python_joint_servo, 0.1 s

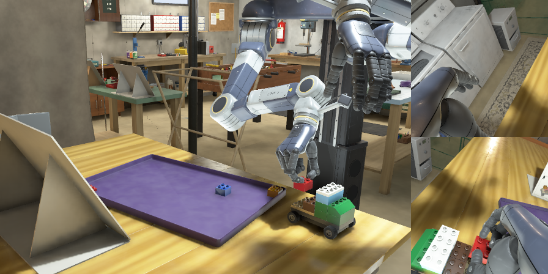R joints -32 45 -62 85 2 -89 94, 321 259 1069, -2 33 -94, 100 9 2, 10, tips 18 29 106, 18 65 108, 7 44 67, -10 41 59, -22 40 54. L joints 82 97 -64 116 69 -108 96, 406 402 1299, 15 -7 -99, -39 -92 1, 96, tips 15 12 123, 21 -106 124, 4 -106 125, -13 -107 122, -28 -104 102. Torso joints 751. Base. Camera 1008 854 1426, -54 -80 -27, -83 56 1
right.servo_j([-0.559, 0.792, -1.081, 1.490, 0.033, -1.553, 1.642])
right.gripper.move(0.010)
right.move_thumb(0.018, 0.029, 0.106)
right.move_index(0.018, 0.065, 0.108)
right.move_middle(0.007, 0.044, 0.067)
right.move_ring(-0.010, 0.041, 0.059)
right.move_little(-0.022, 0.040, 0.054)
left.servo_j([1.424, 1.696, -1.113, 2.018, 1.200, -1.884, 1.670])
left.gripper.move(0.096)
left.move_thumb(0.015, 0.012, 0.123)
left.move_index(0.021, -0.106, 0.124)
left.move_middle(0.004, -0.106, 0.125)
left.move_ring(-0.013, -0.107, 0.122)
left.move_little(-0.028, -0.104, 0.102)
torso.move(0.751)
base.move(0.000, 0.000, 0.000)

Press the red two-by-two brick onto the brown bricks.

right.servo_j([-0.599, 0.797, -1.085, 1.458, 0.045, -1.515, 1.644])
right.gripper.move(0.000)
right.move_thumb(0.018, 0.032, 0.105)
right.move_index(0.018, 0.062, 0.107)
right.move_little(-0.021, 0.040, 0.054)
left.servo_j([1.423, 1.696, -1.114, 2.018, 1.199, -1.883, 1.671])
